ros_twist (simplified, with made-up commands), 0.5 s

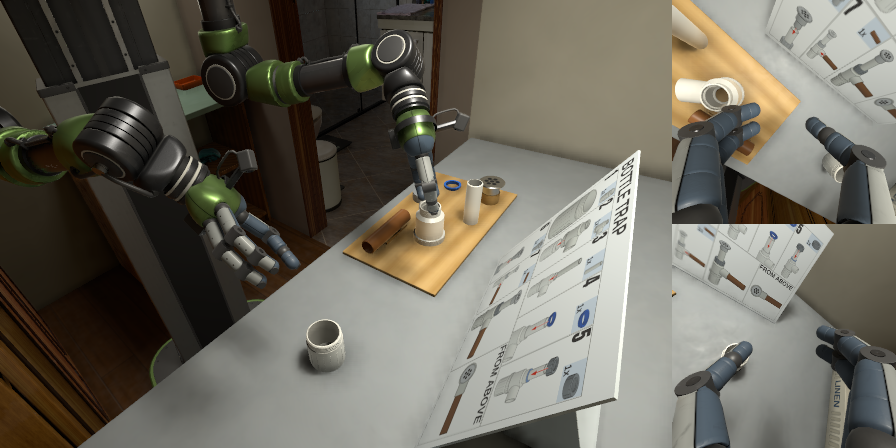R 522 66 219, 81 27 -52, 56 -60 57, 71, tips 0 -44 146, 12 43 147, -12 43 147. L 481 372 164, 28 5 -96, 77 -60 19, 49, tips 0 33 144, 12 -34 146, -12 -34 146. Base. Camera 890 -50 544, -70 40 -59, 55 83 -10

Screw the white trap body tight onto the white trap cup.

right_twist: {linear: {x: -0.009, y: 0.008, z: -0.025}, angular: {x: -0.48, y: -0.43, z: 0.32}}
right_gripper: {position: 0.075}
right_thumb: {thumb_x: 0.000, thumb_y: 0.000, thumb_z: 0.000}
right_index: {index_x: 0.000, index_y: 0.000, index_z: 0.000}
right_middle: {middle_x: 0.000, middle_y: 0.000, middle_z: 0.000}
left_twist: {linear: {x: -0.093, y: 0.098, z: -0.070}, angular: {x: -0.12, y: 0.41, z: 0.31}}
left_gripper: {position: 0.055}
left_thumb: {thumb_x: 0.000, thumb_y: 0.028, thumb_z: 0.006}
left_index: {index_x: 0.000, index_y: -0.020, index_z: 0.004}
left_middle: {middle_x: 0.000, middle_y: -0.020, middle_z: 0.004}
cmd_vel: {linear: {x: 0.000, y: 0.000}, angular: {z: 0.000}}
